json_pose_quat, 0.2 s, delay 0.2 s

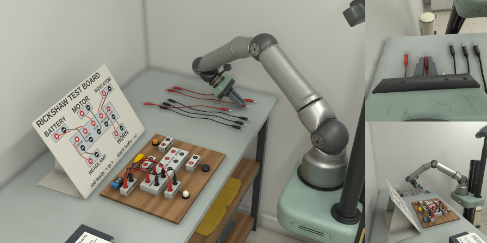R 447 -290 25, -79 -5 -61, -6 100 0, 10. Camera -100 1265 1048, 39 -73 -56, -89 -46 -2
{"arm": {"position": [0.447, -0.290, 0.025], "rotation": [0.441, 0.027, -0.897, 0.014], "gripper": 0.010}}

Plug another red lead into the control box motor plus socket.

{"arm": {"position": [0.426, -0.211, 0.062], "rotation": [0.331, 0.073, -0.941, 0.024], "gripper": 0.000}}
